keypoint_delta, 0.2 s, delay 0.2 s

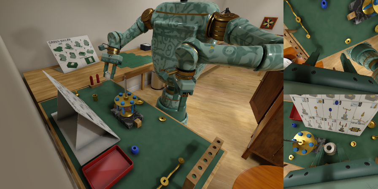R -180 338 709, -19 87 -45, -92 0 39, 37. L 160 333 458, -1 100 0, -6 0 100, 66. Base. Camera 546, 1 54 84, 100 -3 0

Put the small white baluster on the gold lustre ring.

R563447466498494494513495479 L500500500 B500500500
